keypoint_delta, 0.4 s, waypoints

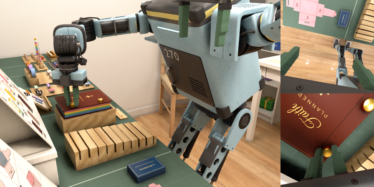R -249 391 881, 0 100 0, 99 0 -17, 19. L 134 104 598, 0 100 0, -49 0 87, 110. Base. Camera 506, 0 38 93, 100 0 0

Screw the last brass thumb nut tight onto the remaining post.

R500504500519501497481501502 L500500500 B500500500
